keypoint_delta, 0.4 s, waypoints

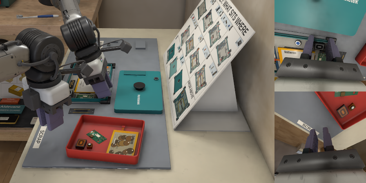R -189 447 586, 0 100 1, 78 0 -63, 17. L -88 485 781, 34 94 -1, -1 -1 -100, 33. Base. Camera 518, 1 53 85, 100 -1 0

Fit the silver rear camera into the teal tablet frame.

R500500500 L499496499502500506502500498 B500500500
